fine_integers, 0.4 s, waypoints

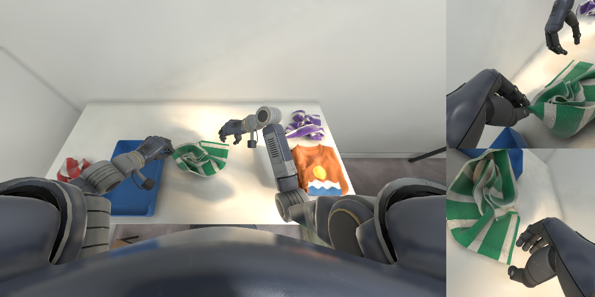R 452 -30 72, 2 5 -100, 30 95 6, 36, tips 15 21 124, 21 72 125, 4 72 125, -12 73 122, -27 75 109. L 364 212 137, 31 -17 -93, -82 44 -36, 0, tips 14 -40 125, 22 -52 126, 3 -53 126, -13 -47 121, -28 -49 109. Base. Head 0 62. Camera 97 1 666, 47 0 -88, 0 -100 0
45193,-2952,7160,4687,30965,884,3583,1516,2124,12437,2060,7228,12508,388,7186,12481,-1233,7299,12184,-2703,7522,10918,36392,21154,13679,-14951,25063,-4582,0,1424,-3952,12511,2250,-5221,12625,343,-5312,12645,-1283,-4698,12115,-2793,-4909,10931,0,0,0,-9,10808

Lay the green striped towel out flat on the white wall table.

45095,-2233,6282,4284,31039,870,3609,1528,2091,12442,2057,7247,12511,386,7192,12477,-1236,7268,12183,-2706,7504,10919,36629,21252,13727,-15499,24495,-4727,0,1652,-5924,11779,1952,-4003,12110,456,-4661,12318,-1283,-4692,12116,-2757,-4964,10927,10,3,2,-12,10806
